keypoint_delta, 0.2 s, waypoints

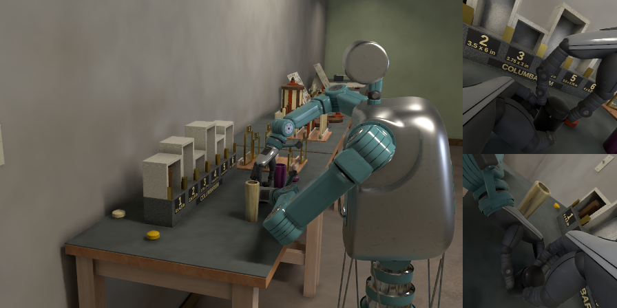R 127 547 1715, 0 100 0, -76 0 -65, 32, tips 14 20 124, 21 68 126, 4 66 125. L 127 586 1709, 14 37 92, 99 0 -16, 32, tips 15 -23 124, 21 -70 125, 5 -70 125. Base. Camera 612, 0 25 97, 100 -1 0

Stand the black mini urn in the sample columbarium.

R500501501493499482509499517t504532490i499479493m500490496 L500500500485501502514501497t504466488i499522493m500512496 B500500500
